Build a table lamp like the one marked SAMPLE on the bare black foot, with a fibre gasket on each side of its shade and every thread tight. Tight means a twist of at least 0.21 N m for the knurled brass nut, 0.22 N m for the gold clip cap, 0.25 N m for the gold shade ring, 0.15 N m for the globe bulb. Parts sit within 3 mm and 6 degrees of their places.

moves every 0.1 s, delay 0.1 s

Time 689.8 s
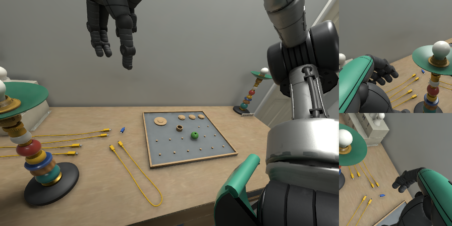C534 R474511311500600500427500568070t515504624i524589625m506589625r490541566l479539560e565499316 L383535279558579520500525403061t515491624i521415626m504416625r487415621l473413609e389553189 E459524

done
